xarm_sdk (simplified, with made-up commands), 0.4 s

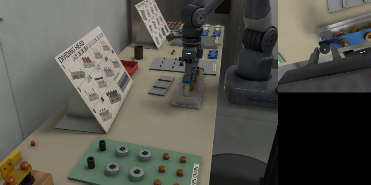R 322 278 131, 1 0 -100, 1 -100 0, 38. Base. Camera 229 1251 551, 25 -85 -46, -96 -28 -1
arm.set_servo_cartesian([322.0, 278.2, 131.1, -179.9, -0.3, 0.6])
arm.set_gripper_position(292)
base.move(0.0, 0.0, 0.0)

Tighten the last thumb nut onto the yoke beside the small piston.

arm.set_servo_cartesian([321.6, 278.5, 131.0, -180.2, 0.1, 51.8])
